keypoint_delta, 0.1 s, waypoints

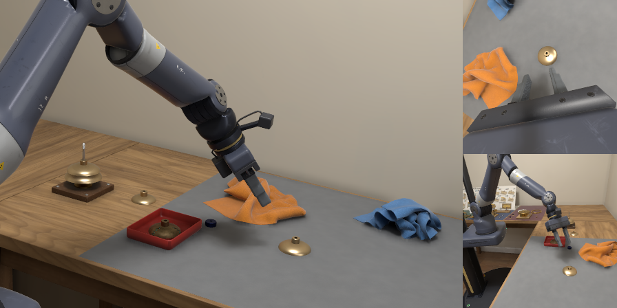R 96 495 1261, 55 83 14, 24 0 -97, 40. Base. Camera 1403, 2 31 95, 100 -8 0

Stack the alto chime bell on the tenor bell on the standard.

R557527498509498492500498490 B500500500
